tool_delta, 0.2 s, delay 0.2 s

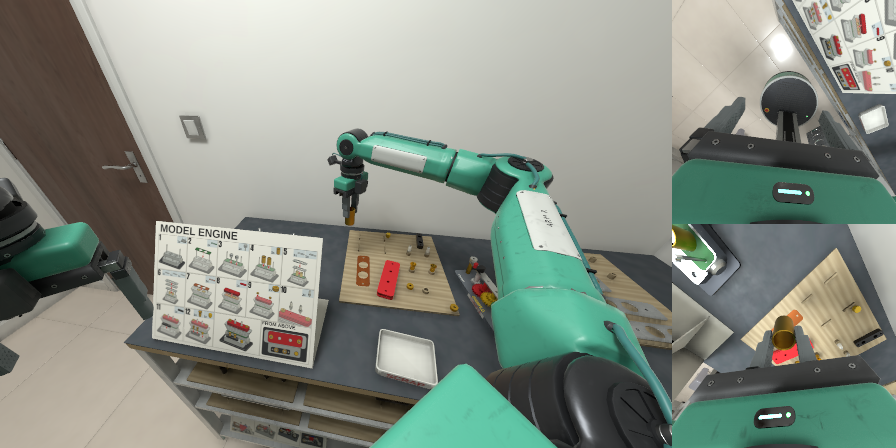R 46 359 622, 0 100 0, 65 0 76, 31. L -293 244 147, 0 100 0, 85 0 53, 110. Base. Head -32 33. Camera 562, 0 55 84, 100 0 0

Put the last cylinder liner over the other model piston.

R585424500500500477490 L500499501500500500500 B500500500
